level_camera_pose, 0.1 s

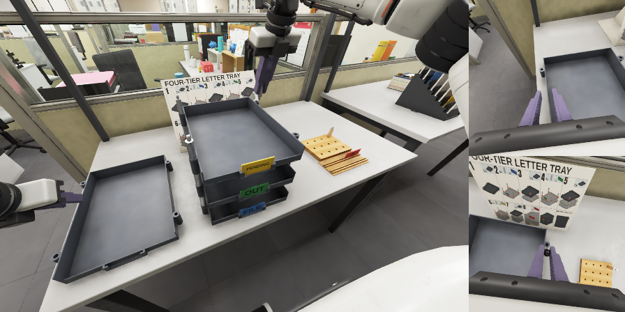R 87 182 552, -12 95 28, 92 0 39, 14. L -449 377 248, -23 81 54, 92 0 39, 28. Base. Head -21 41. Camera 457, 0 66 75, 100 0 0
R522546388488595528592500539014 L388594312477581554592500539028 B500500500 E500500

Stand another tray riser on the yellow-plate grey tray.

R521546390488595528592500539000 E499500
